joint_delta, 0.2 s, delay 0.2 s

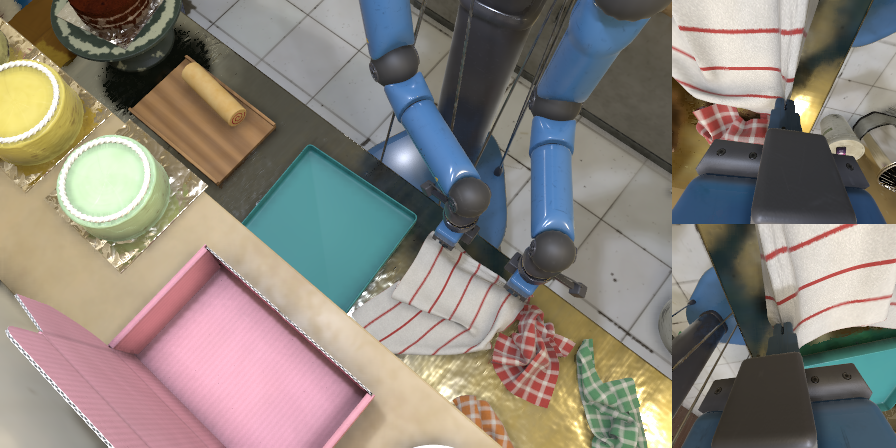R joints -56 15 81 -5 -94 -29, 352 152 861, 8 -2 -100, 99 -10 9, 2. L joints 23 -10 110 3 -96 -121, 374 326 865, 9 -2 -100, -98 15 -10, 2. Torso joints 766. Base. Camera 769 198 2078, -25 -22 -94, -53 85 -5

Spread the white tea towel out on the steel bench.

R489497528479478536502 L510503541527493469501 B500500500
